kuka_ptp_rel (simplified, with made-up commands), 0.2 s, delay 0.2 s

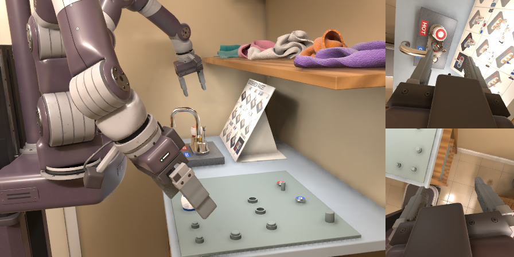R joints 68 -4 33 117 49 47 -132, 276 -393 187, 50 23 -83, 43 -90 1, 94. L joints 37 9 11 102 -6 38 65, 396 465 264, 22 25 -94, 96 11 25, 62. Torso joints 716. Base. Camera 230 -970 423, 10 97 -21, 99 -12 -6

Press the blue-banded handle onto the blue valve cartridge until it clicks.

R: PTP_REL {A1 0.07, A2 -0.90, A3 2.12, A4 -1.24, A5 -0.03, A6 0.06, A7 -0.02}
L: PTP_REL {A1 -5.53, A2 -2.09, A3 0.34, A4 5.70, A5 -1.87, A6 -0.87, A7 4.89}
SET_torso({t1 2.4})
